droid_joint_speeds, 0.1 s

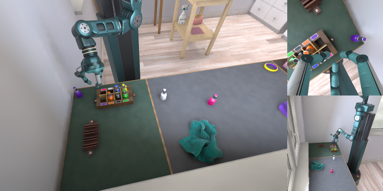R joints 84 -1 105 35 -89 97, 169 -337 113, -6 -19 -98, -100 2 6, 32, tips 0 -24 152, 21 12 152, -21 12 152. Torso joints 798. Base. Camera 689 -418 622, -47 36 -80, 61 79 -1

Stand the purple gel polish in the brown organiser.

[0.21, 0.09, -0.20, -0.18, 0.61, 0.06, 0.79, 0.000, 0.000, 0.000, 0.000, 0.000, 0.000, 0.000, 0.000, 0.000, 0.000, 0.000, 0.000, 0.00]
